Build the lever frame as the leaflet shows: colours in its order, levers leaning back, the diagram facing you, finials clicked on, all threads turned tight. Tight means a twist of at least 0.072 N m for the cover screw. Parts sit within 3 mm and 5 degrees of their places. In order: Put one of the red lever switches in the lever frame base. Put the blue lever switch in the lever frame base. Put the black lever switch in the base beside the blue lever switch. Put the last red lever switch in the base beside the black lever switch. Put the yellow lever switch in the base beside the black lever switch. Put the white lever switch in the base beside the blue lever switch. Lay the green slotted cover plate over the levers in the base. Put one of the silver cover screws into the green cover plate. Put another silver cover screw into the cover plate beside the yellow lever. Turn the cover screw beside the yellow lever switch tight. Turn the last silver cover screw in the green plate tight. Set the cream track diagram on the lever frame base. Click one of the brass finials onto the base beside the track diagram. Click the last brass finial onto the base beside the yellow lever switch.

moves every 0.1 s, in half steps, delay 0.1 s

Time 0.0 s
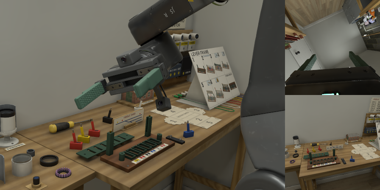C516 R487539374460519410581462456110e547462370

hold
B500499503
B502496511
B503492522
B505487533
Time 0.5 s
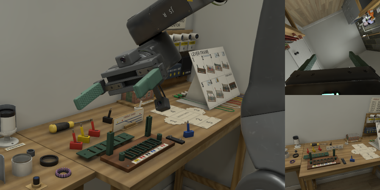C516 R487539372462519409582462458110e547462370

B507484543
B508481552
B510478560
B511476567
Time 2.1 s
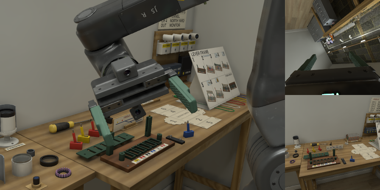C516 R506539349535519408589462526110e551462388

B503494515
hold
hold
hold
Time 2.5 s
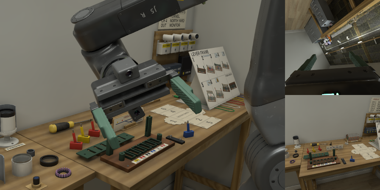C516 R507539349538519409588462529110e550462389

hold
hold
B500499500
B500494500
B500486500
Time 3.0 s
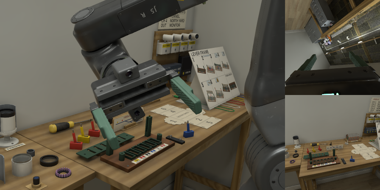C516 R507539349538519409588462529110e550462389

B500477500
B500468500
B500460500
B500453500
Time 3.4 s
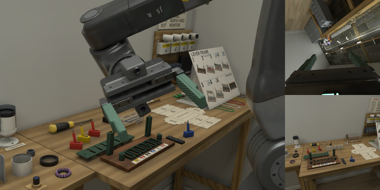C516 R510539357538519409588462529110e554462398

B500447500
B500442500
B500438500
B500435500
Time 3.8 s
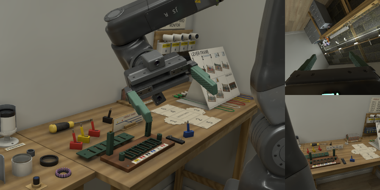C516 R519539378538519409588462529110e563462419

B500432501
B500431501
B500432500
B500434500
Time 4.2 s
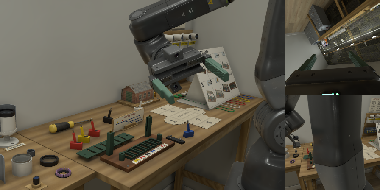C516 R531539406538519410588462529110e574462447

B500437500
B500440500
B500445500
B500451500
